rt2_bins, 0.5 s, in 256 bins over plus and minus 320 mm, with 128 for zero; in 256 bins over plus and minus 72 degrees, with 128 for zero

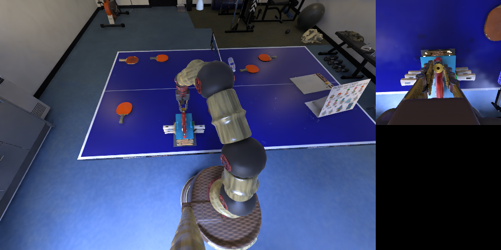R 646 194 246, 0 -1 -100, 1 -100 1, 25. Base. Head -3 60. Camera 46 191 1038, 49 -3 -87, -5 -100 0

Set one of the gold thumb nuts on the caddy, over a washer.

0 128 128 124 128 128 128 254 128 128 128 128 128
